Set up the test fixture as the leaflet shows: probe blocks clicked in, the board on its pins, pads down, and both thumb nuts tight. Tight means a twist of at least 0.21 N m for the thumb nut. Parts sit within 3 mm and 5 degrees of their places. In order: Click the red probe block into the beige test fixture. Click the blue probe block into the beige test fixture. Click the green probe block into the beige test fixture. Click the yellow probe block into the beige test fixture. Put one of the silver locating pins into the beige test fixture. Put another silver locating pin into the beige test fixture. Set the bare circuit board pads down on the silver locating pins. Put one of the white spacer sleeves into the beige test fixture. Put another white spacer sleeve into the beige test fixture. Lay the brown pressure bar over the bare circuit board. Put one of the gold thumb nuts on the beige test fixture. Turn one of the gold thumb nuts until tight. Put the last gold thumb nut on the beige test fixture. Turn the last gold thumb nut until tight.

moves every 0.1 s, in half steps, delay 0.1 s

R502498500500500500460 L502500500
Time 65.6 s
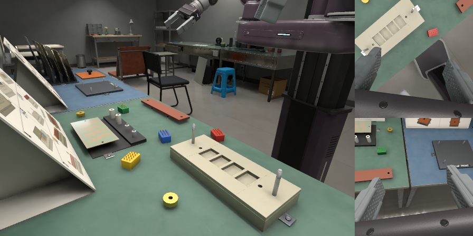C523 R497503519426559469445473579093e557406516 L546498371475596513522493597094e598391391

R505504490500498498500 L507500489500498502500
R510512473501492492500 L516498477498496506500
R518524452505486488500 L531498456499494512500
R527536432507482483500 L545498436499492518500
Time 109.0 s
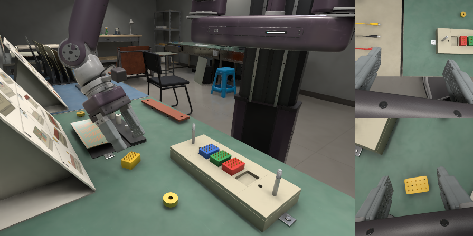C523 R475568368551583478460500408068e472459404 L599497318449582474453500588094e610396374

hold
hold
hold
R502512502
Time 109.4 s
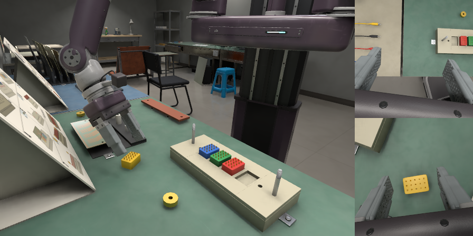C523 R475569367550584478460500409068e472460404 L599497318449582474453500588094e610396374

R502526502
R502532502
R500528502
R500522502
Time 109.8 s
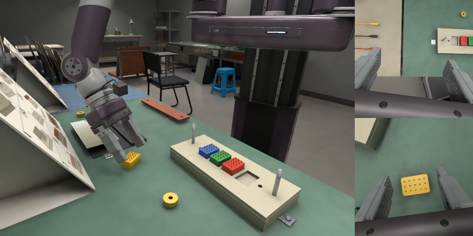C523 R476575368550584478460500408068e472466403 L599497318449582474453500588094e610396374

R500514502498500502500
R502508504
hold
hold
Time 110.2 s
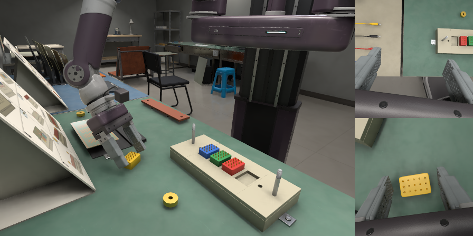C523 R476577368550584478460499408068e472468403 L599497318449582474453500588094e610396374

hold
R500498500500500500466
hold
R500498502
hold
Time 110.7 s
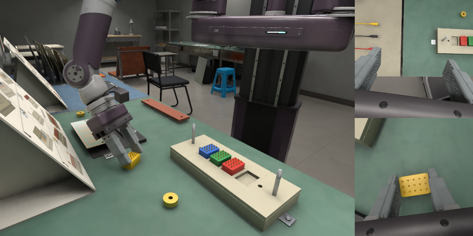C523 R476577368550584478460499408043e472468403 L599497318449582474453500588094e610396374

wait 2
R502482502
R506464500500502500500
R522450494500504500500
R543446489502508500500
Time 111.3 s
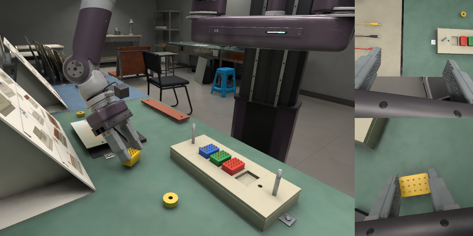C523 R477572367549584477459499409043e473461403 L598497318449582474453500588094e610396374

R567450479502514498500
R584460472500520498500
R594470469500522498500
R596474469500522498500
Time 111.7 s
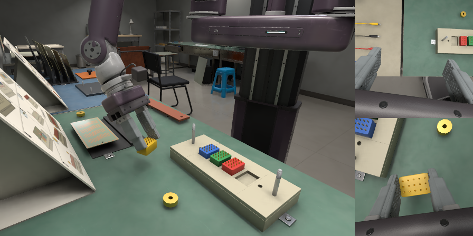C523 R491563362546584472448500415043e485449399 L599497318449582474453500588094e610396374

R598476466500522498500
R596478467498522500500
R598478468498522500500
R598478468500522498500
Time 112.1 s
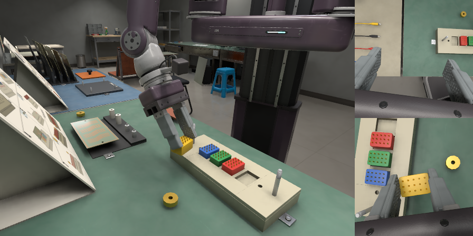C523 R512558354540584465435500424043e501443396 L599497318449582474453500588094e610396374

R598482468500522498500
R594488469498522498500
R582502472498518498500
R566516477500514498500
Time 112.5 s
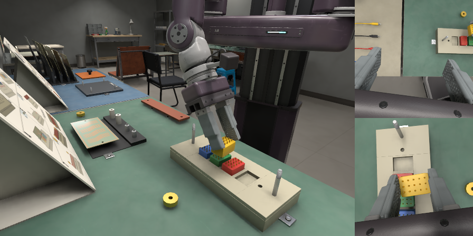C523 R532555346535584459423500436043e518442395 L599497318449582474453500588094e610396374

R543530487500510500500
R523538492498506500500
R510534497498504498500
R502522502
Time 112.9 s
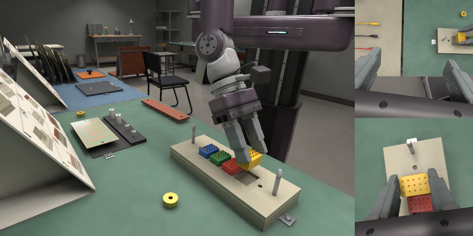C523 R541562343532584457419500441043e523449393 L599497318449582474453500588094e610396374

R500510502
hold
hold
R498500502
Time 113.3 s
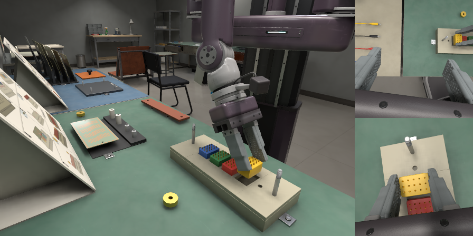C523 R541564343532584456419500441043e524451393 L599497318449582474453500588094e610396374

R498502500
R498504500
R498506502
R498508502
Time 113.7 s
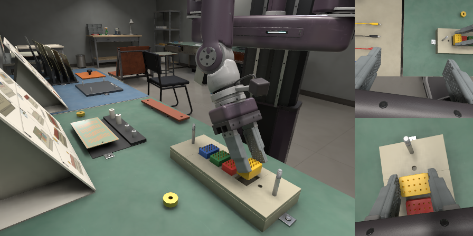C523 R540566343532584456419501441043e523452393 L599497318449582474453500588094e610396374

R498510500498500502500
R498508500
R500508504
R500508504
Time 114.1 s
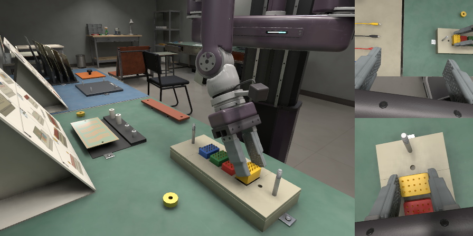C523 R540568342532584456419499441043e524454393 L599497318449582474453500588094e610396374

R500508502
R500508502
R500510500
R500508500
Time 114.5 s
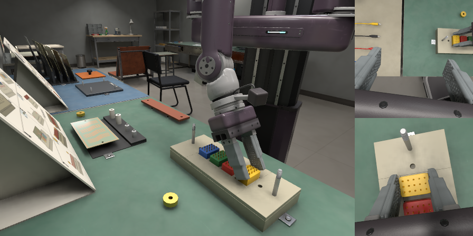C523 R540570343532584456419499441043e524456393 L599497318449582474453500588094e610396374

R500512500
R500516500
R500520500
R500522500
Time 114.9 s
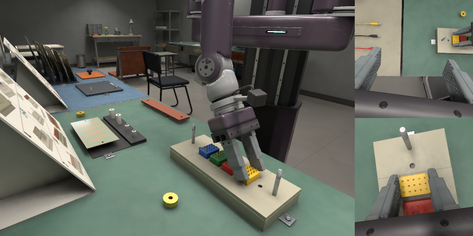C523 R540570343532584455419499441043e523457392 L599497319449582473453500588094e610396374

R500526500
R500500498
hold
hold
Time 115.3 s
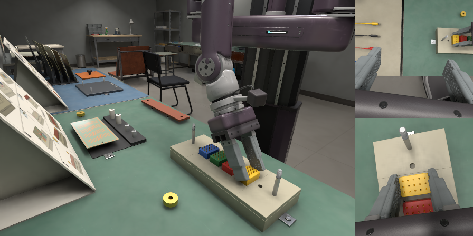C523 R540570343532584455419499441043e523456393 L599497318449582474453499588094e610396374

R500500500500500500500
hold
hold
R500498500
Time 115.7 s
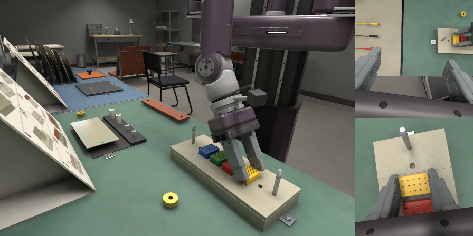C523 R540570343532584455419499441043e523456393 L599497318449582474453500588094e610396374

R500496500
hold
hold
R500498502
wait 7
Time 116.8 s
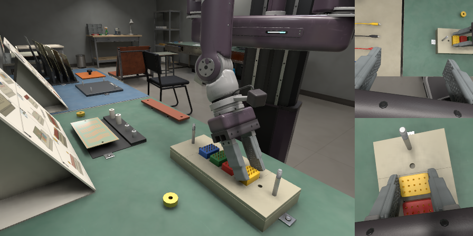C523 R540570343532584455419499441043e523456393 L599497318449582474453500588094e610396374

R500498502500500500513
hold
hold
hold
R498494504
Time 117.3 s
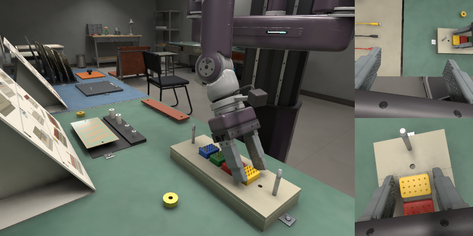C523 R540570343532584456419499441056e523456393 L599497318449582474453500588094e610396374

R498478502
R496460504
R485446513500502500500
R468442525500506500500
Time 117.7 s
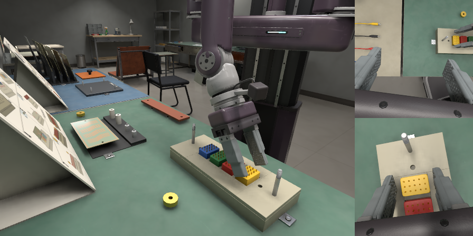C523 R539563343531584455419499442056e523449395 L599497318449582474453499588094e610396374

R447448542500512498500
R430458555498516498500
R421470564498518498500
R417480567500518500500
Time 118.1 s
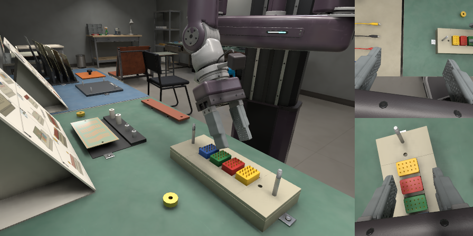C523 R526553354527583451413500451056e515439404 L599497318449582474453499588094e610396374

R415484567500518500500
R415484567498518498500
R413484567498518500500
R413486569498518500500
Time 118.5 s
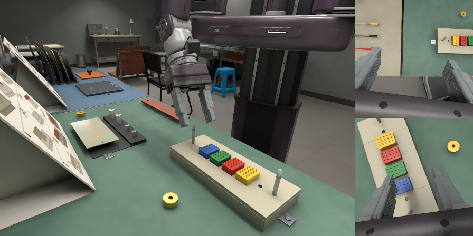C523 R510550367522582447408500461056e504435414 L599497318449582474453499588094e610396374

R413486569498518500500
R413486569500520500500
R411490567500520500500
R415500565498518500500
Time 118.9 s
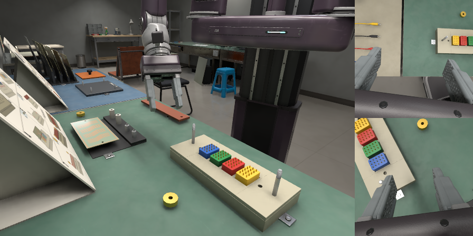C523 R492547381515581443403500474056e492432425 L599497318449582474453499588094e610396374

R419516562498518500500
R428530556500516500500
R441548545500512500500
R458560533500510502500
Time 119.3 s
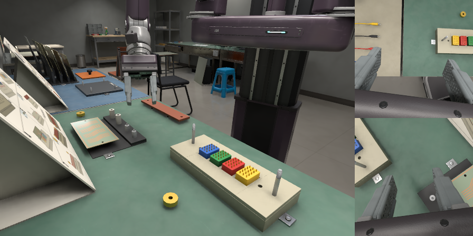C523 R476551393509580441401501486056e481439434 L599497318449582474453500588094e610396374

R475560520
R489550511
R496538506
R498524504
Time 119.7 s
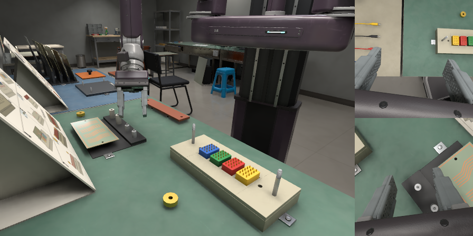C523 R471564397507580440401500489056e477449435 L598497318449582474453500588094e610396374

R500510502500502500500
hold
hold
R500500500500500502486
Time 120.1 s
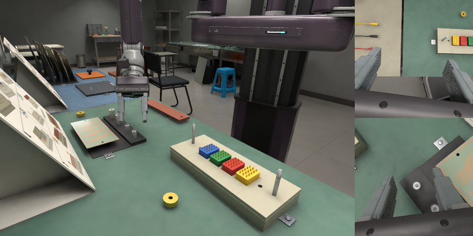C523 R471565397506580440401500490056e477451435 L599497318449582474453500588094e610396374

R500514500
R500530500
R500534502
R500532502
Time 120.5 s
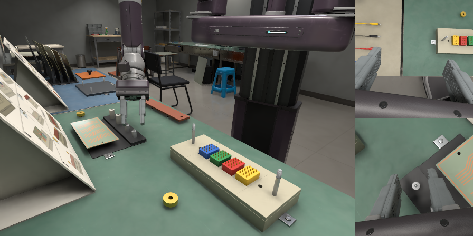C523 R471570397506580440401500489042e476456435 L599497318449582474453500588094e610396374

R500526502
R502518502
hold
hold
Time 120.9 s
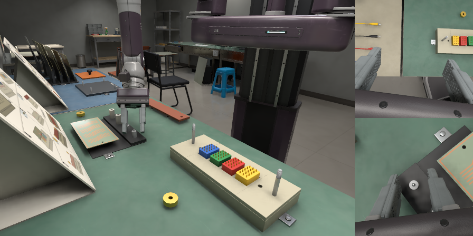C523 R471575397506580440401500489042e475460435 L598497318449582474453500588094e610396374

R500498500
hold
R500498500500500500465
hold
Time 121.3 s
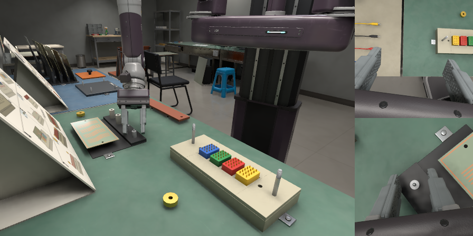C523 R471575397506580440401500489013e475460435 L599497318449582474453500588094e610396374

hold
R500500502
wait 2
R502482500
R504464498
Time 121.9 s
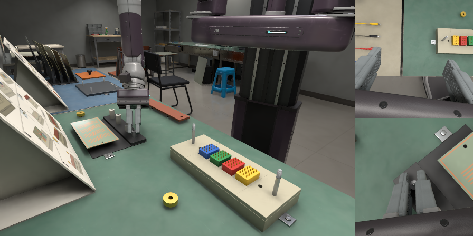C523 R471572397506580440401499490012e476458435 L598497318449582474453500588094e610396374

R517450489500496500500
R532444477500494500500
R553450460500490498500
R572460444498486498500
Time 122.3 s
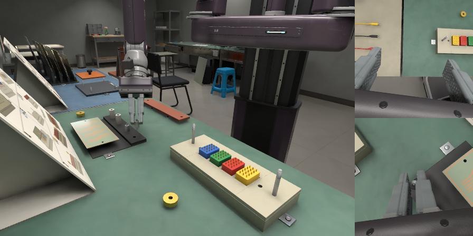C523 R479562390509580441401499484012e481448431 L599497318449582474453500588094e610396374

R581472436498482498500
R585482433498482498500
R587486433498482498500
R585486435498482498500
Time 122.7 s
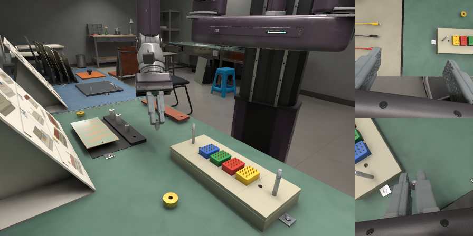C523 R497558375516580443404499472012e494444419 L599497318449582474453500588094e610396374

R587486435500482498500
R585486433500482500500
R587486433498482500500
R587486433498482498500
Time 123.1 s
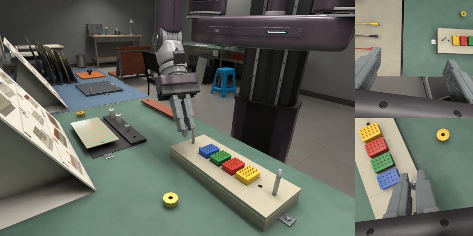C523 R513556362522581445408499461012e507442410 L599497318449582474453500588094e610396374

R585486433498482498500
R583488435500482498500
R583490435500484498500
R581494438498484498500
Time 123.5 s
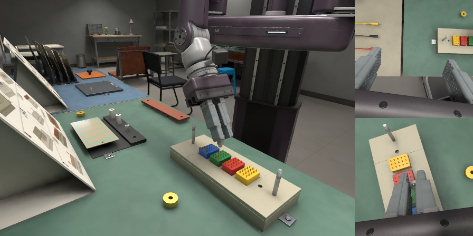C523 R531554348529580448413500450012e518442402 L599497318449582474453500588094e610396374

R572506444498484498500
R559522455500488498500
R540534471500492500500
R521540484498494500500
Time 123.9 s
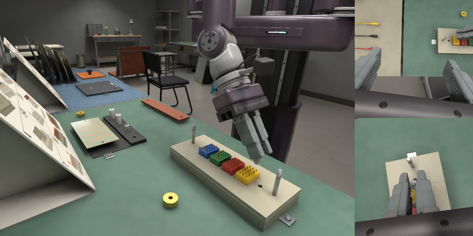C523 R544558337534580451418500442012e525448395 L599497318449582474453500588094e610396374

R510534493
R502524498
R498512502
hold
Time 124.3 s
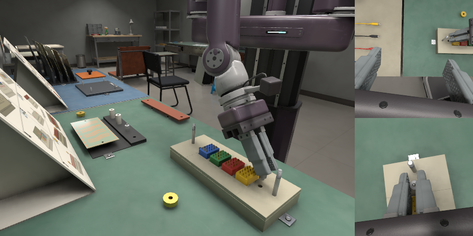C523 R545564336535580451419500441012e525454393 L599497318449582474453500588094e610396374

hold
R500498502
hold
R500502502
R500504502
R500506502
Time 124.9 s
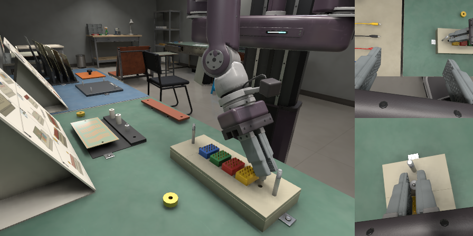C523 R545564336535580451419500441012e525455393 L599497318449582474453500588094e610396374

R498508502
R498510502
R500508502
R500508504
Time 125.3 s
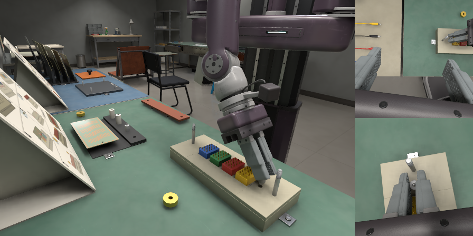C523 R545567336535580451419500441012e525457392 L599497318449582474453500588094e610396374

R500510504
R498510502
R498512502
R500510500
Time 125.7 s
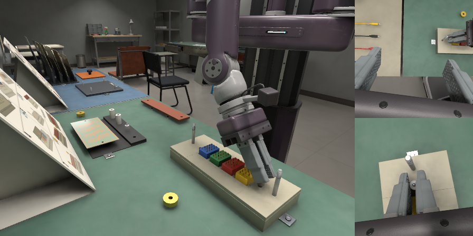C523 R545569336535580451419500441012e525459392 L599497318449582474453500588094e610396374

R500508502
R500514502
R498498502
R500498502
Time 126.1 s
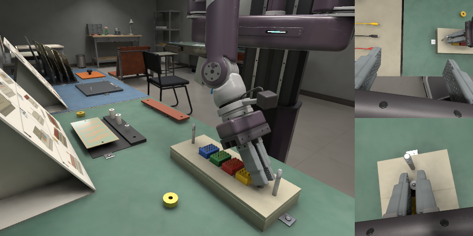C523 R545569336535579451419500441012e525460392 L599497319449582473453500588094e610396374

R500500500
hold
hold
hold
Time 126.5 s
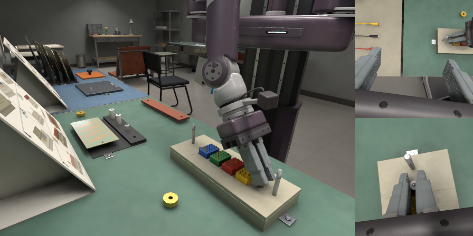C523 R545569336535580451419500441012e525459392 L599497318449582474453500588094e610396374

R500498502500500500530
hold
hold
R498498502
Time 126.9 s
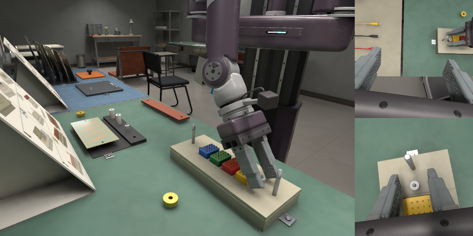C523 R545569336535580451419500441042e525459392 L599497318449582474453499588094e610396374

hold
R500486502
R498470504
R487460513502502500500
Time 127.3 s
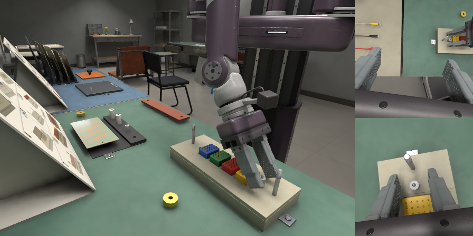C523 R545566336535580451419500441042e525456393 L599497318449582474453500588094e610396374

R470460526502506500500
R447466544502510502500
R428472562504512502500
R419478570504514502500
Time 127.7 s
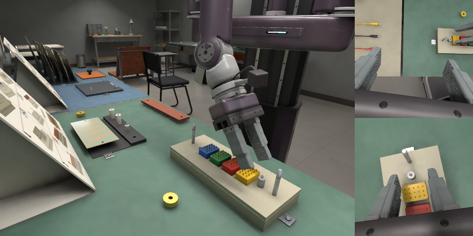C523 R537560343532581451416500446042e520447399 L599497318449582474453499588094e610396374

R417480571504516504500
R413480573506516504500
R413482575506516504500
R413482575506516504500
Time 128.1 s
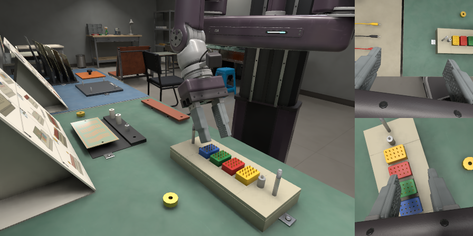C523 R517555360524583450410500457042e510440408 L599497318449582474453499588094e610396374

R413482573506516504500
R413482575506516502500
R413482573506516502500
R413480573506516502500
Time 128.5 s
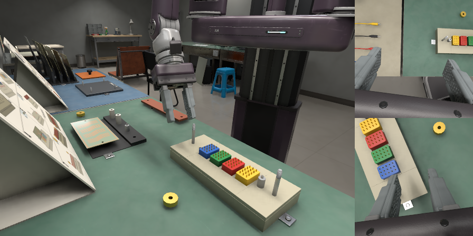C523 R501551374518585451406501466042e499434418 L599497318449582474453499588094e610396374

R413480573506516504500
R413484575506516504500
R413490575506516502500
R413502573506516502500
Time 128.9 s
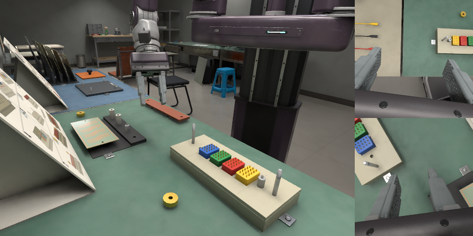C523 R481547392511587452402500479042e488429429 L599497318449582474453499588094e610396374

R417516569506516502500
R432538557506514502500
R447556544504510502500
R466560529504506502500
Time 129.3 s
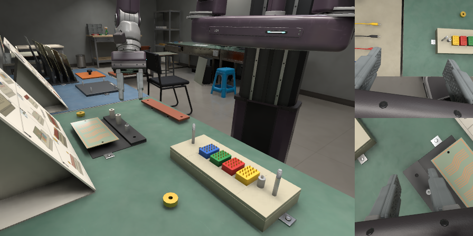C523 R466554404506589454401501488042e477435436 L599497318449582474453500588094e610396374

R483558515502504502500
R495546508
R498530504
R500514502
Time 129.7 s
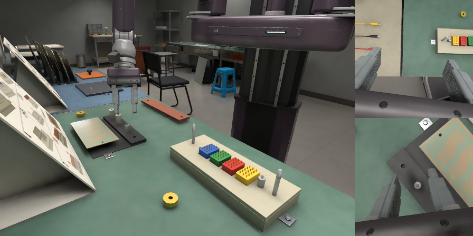C523 R464564406505589455401501489042e474445437 L598497318449582474453500588094e610396374

hold
hold
R500516502
R500530502
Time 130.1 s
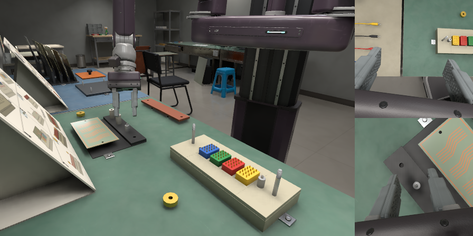C523 R464567406505589455401500490042e474447437 L599497318449582474453500588094e610396374

R500534500
R500530500
R500524502
R502516502
